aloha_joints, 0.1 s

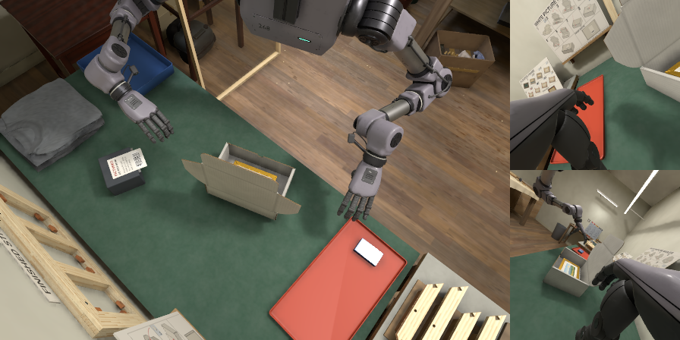R joints -2 62 122 108 -63 -52, 404 -281 183, 9 33 -94, 25 91 34, 75, tips 15 2 124, 25 92 125, 5 92 125, -15 92 122, -37 89 109. L joints -31 45 141 13 -63 38, 360 342 120, 10 0 -99, -99 1 -10, 96, tips 15 23 119, 27 -117 117, 5 -119 117, -17 -119 114, -42 -113 95. Torso joints 478. Base. Camera 813 185 1047, -41 -14 -90, -38 92 3
[-0.538, 0.785, 2.461, 0.230, -1.101, 0.656, 1.00, 0.015, 0.023, 0.119, 0.027, -0.117, 0.117, 0.005, -0.119, 0.117, -0.017, -0.119, 0.114, -0.042, -0.113, 0.095, -0.040, 1.088, 2.126, 1.878, -1.098, -0.913, 0.78, 0.015, 0.002, 0.124, 0.025, 0.092, 0.125, 0.005, 0.092, 0.125, -0.015, 0.092, 0.122, -0.037, 0.089, 0.109, 0.478, 0.000, 0.000, 0.000]

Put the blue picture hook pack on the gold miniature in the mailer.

[-0.527, 0.760, 2.462, 0.233, -1.115, 0.633, 0.99, 0.015, 0.023, 0.118, 0.027, -0.117, 0.117, 0.005, -0.118, 0.118, -0.018, -0.119, 0.114, -0.043, -0.114, 0.095, -0.041, 1.097, 2.123, 1.886, -1.094, -0.918, 0.78, 0.015, 0.002, 0.124, 0.024, 0.092, 0.125, 0.005, 0.092, 0.125, -0.015, 0.092, 0.122, -0.037, 0.089, 0.109, 0.478, -0.007, 0.050, -0.001]
